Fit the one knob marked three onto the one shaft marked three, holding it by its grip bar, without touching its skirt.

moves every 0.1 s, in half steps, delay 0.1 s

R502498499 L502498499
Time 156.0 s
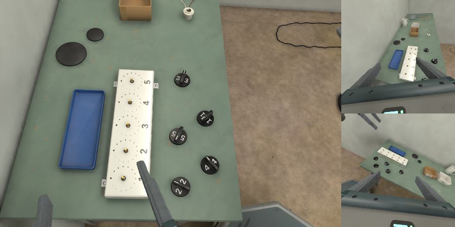C563 R578584350427567487471487595128e670608382 L480599268471557577593499536128e483617156

L504500502
L508504512
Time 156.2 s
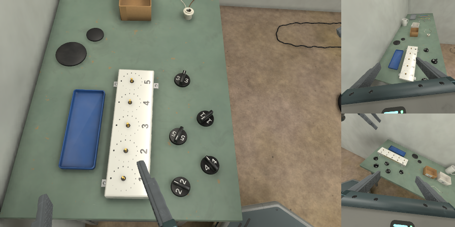C563 R578584350427567487471487595128e670608382 L480599269471557577593499536128e483617156

L514512529500504500500
L524520551497510499500
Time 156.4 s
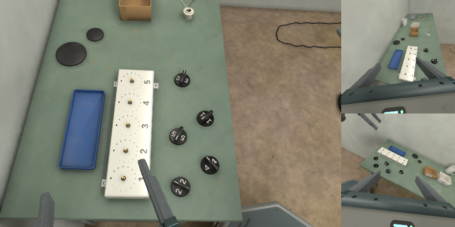C563 R578584350427567487471487595128e670608382 L481600270471557577594499535128e482618158

L537530574497516499500
L545538593494522499497
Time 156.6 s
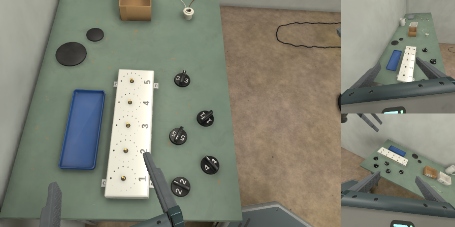C563 R578584350427567487471487595128e670608382 L483602274474558577594499533128e482619160

L552542604494524499500
L554546610494526499483
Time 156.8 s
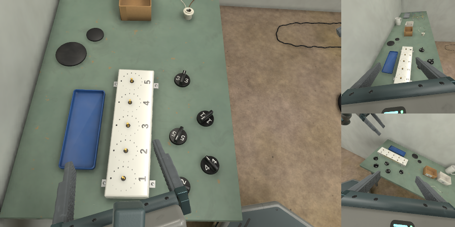C563 R578584351427567487471487595128e670608382 L487606285480560578597499525125e482622172

R502498496 L555546612494526499500
L555546612494526499483
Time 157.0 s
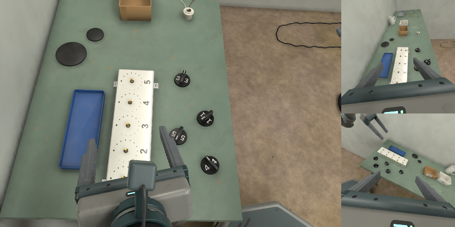C563 R578584351427567487471487595128e670608382 L492610295487561578598499517109e482625181

L557546611494526499500
L557546611496524501484
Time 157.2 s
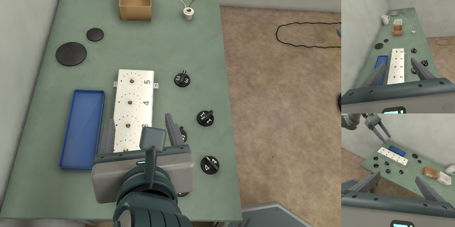C563 R578584350427567487471487595128e670608382 L496613302491562578599499512092e482625185

L555546612494524502500
L554546610494524502484
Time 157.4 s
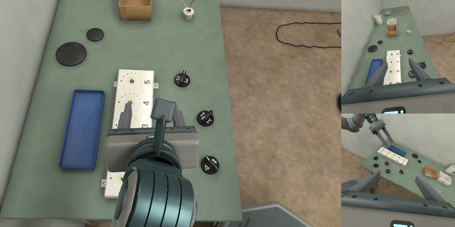C563 R578584350427567487471487595128e670608382 L501619314498564577600500503076e485628198

L554548610494526502500
L552552607496526501486
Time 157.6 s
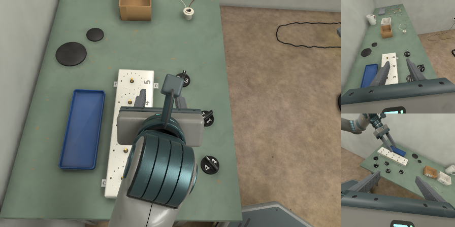C563 R578584351427567487471487595128e670608382 L505622321502566575600500497061e486628203

L551556605496526501500
L549562602496524501500
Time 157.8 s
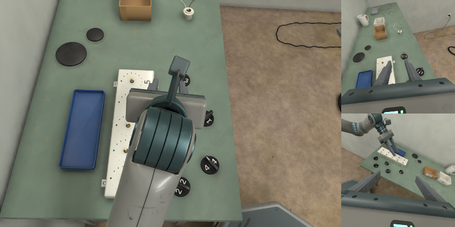C563 R578584351427567487471487595128e670608382 L509626331508567574599500489047e488629211

L546570594494524502500
L540576586494524502500
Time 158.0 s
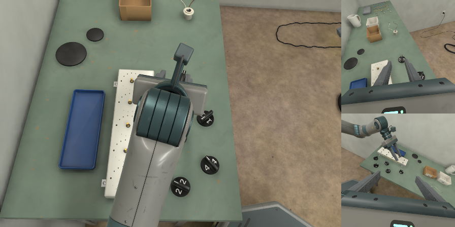C563 R578584351427567487471487595128e670608382 L515633342515569571598500480047e492629221

L531576568497520502500
L522570551498514501500
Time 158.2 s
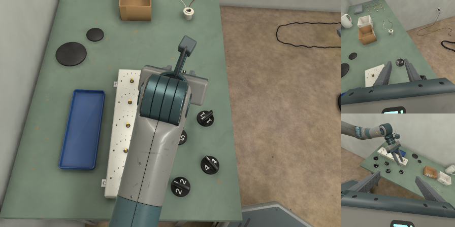C563 R578584351427567487471487595128e670608382 L518640349519570569596500473047e495630227

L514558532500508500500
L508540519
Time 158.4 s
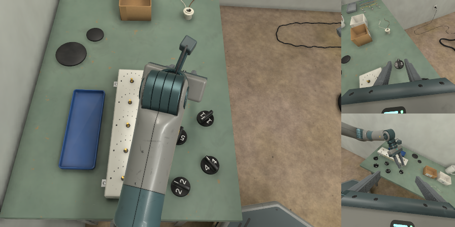C563 R578584351427567487471487595128e670608382 L519646352521571568596500470047e497632229

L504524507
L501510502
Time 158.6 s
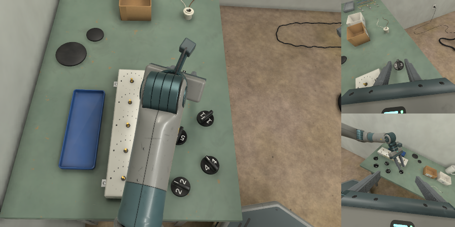C563 R578584350427567487471487595128e670608382 L520648353522571568595500470047e498633229

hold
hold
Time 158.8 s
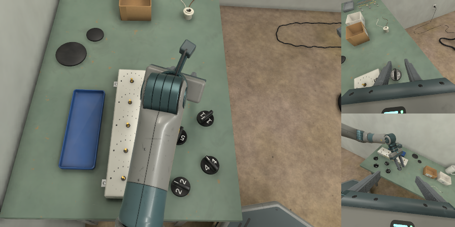C563 R578584350427567487471487595128e670608382 L520649354521570568595500470047e498633229

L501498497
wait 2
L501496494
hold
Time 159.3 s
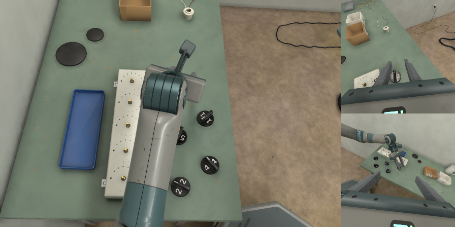C563 R578584351427567487471487595128e670608382 L520649354521570568595500470047e498633229

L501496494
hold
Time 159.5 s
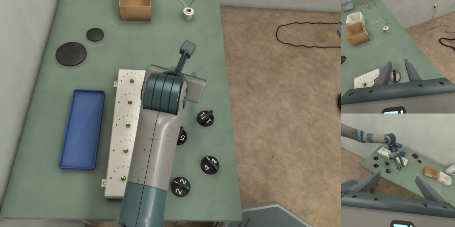C563 R578584351427567487471487595128e670608382 L520649353521570568595500470047e498633229

hold
L488496489
L475496481500500500492
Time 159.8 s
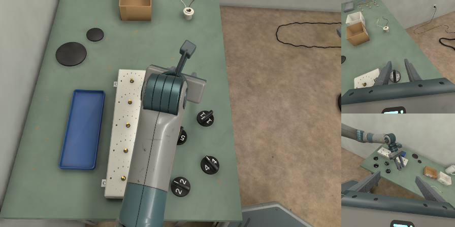C563 R578584351427567487471487595128e670608382 L520649353521570568595500470047e498633229

L464504471
L463516469500500500490
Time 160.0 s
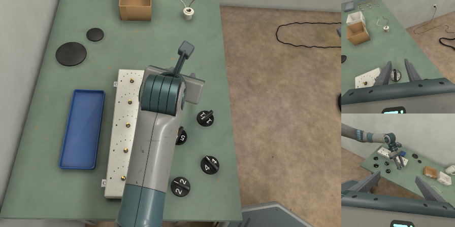C563 R578584351427567487471487595128e670608382 L517649352521570568595500470039e497633226

L473532477
L486540486500500500496
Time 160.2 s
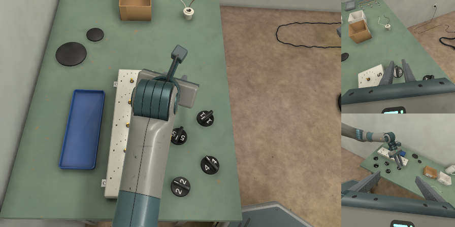C563 R578584350427567487471487595128e670608382 L515650350521570568595500470028e496633225

L496536493
L501524497
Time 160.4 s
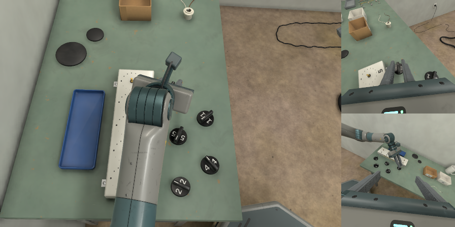C563 R578584350427567487471487595128e670608382 L513654348521571568595500470024e496635222

L501512497
L501504497
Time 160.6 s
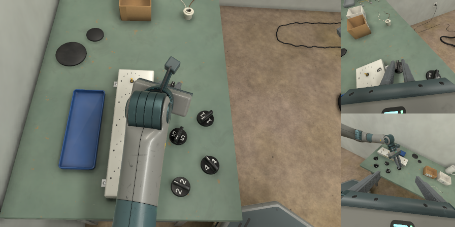C563 R578584351427567487471487595128e670608382 L513656348521571568595500470024e497636222

hold
L501498497500500500476
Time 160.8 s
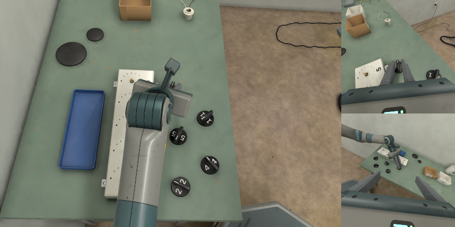C563 R578584351427567487471487595128e670608382 L513657348521571568595500470024e497636222

hold
hold
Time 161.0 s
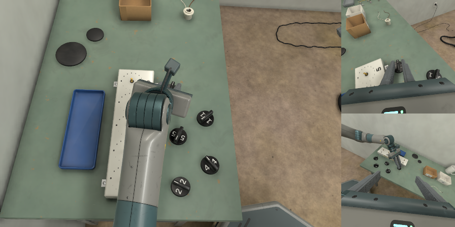C563 R578584350427567487471487595128e670608382 L513657348521571568595500470022e497636222

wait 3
L501490497
L501478497501496502500
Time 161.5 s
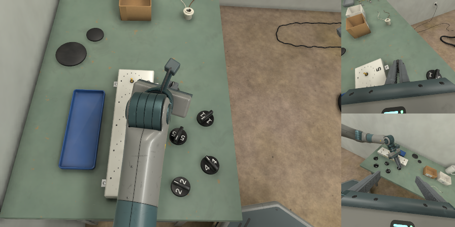C563 R578584350427567487471487595128e670608382 L513657348521571567595500470008e497636222

L498456497501490502500
L491438494500480500500e495486511
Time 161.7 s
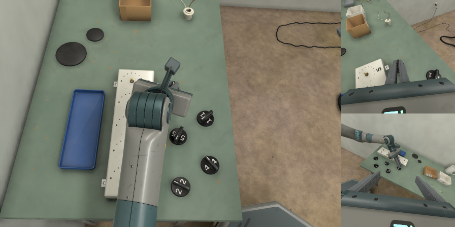C563 R578584351427567487471487595128e670608382 L513656348521571568596500471008e497636222

L478422481500472500500e489484502
L464420464500464500500
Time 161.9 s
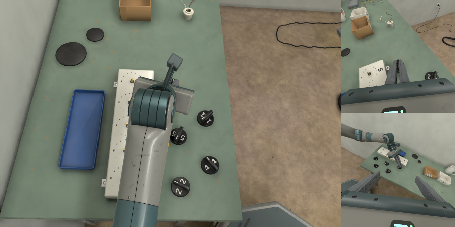C563 R578584351427567487471487595128e670608382 L512651348518571569597500475008e496635223

L444434441500460500500
L430458424500458500500
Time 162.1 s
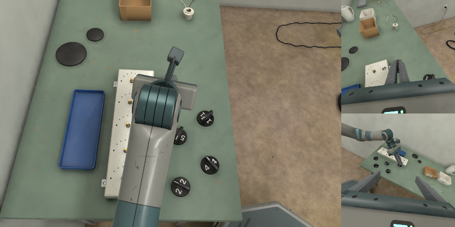C563 R578584351427567487471487595128e670608382 L509643345509571570599500488008e494633221

L421480413500460500500
L419494410500460500500
